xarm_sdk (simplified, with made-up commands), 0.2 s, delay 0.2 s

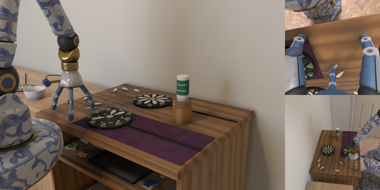R 342 87 22, -5 1 -100, 64 77 -2, 142, tips 0 -82 147, 72 41 147, -73 42 146. Base. Camera -233 -760 391, 72 62 -31, 65 -76 -3
arm.set_servo_cartesian([341.6, 86.7, 22.3, -178.6, -2.7, 140.5])
arm.set_gripper_position(850)
arm.move_thumb(0.0, -81.9, 147.0)
arm.move_index(71.6, 41.3, 146.8)
arm.move_middle(-72.6, 42.1, 146.0)
base.move(0.0, 0.0, 0.0)

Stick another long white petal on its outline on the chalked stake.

arm.set_servo_cartesian([339.3, 85.9, 39.3, -178.4, -3.0, 140.4])
arm.move_thumb(0.0, -82.0, 147.0)
arm.move_index(71.5, 41.4, 146.9)
arm.move_middle(-69.4, 39.9, 147.6)
base.move(0.1, 0.1, 0.0)
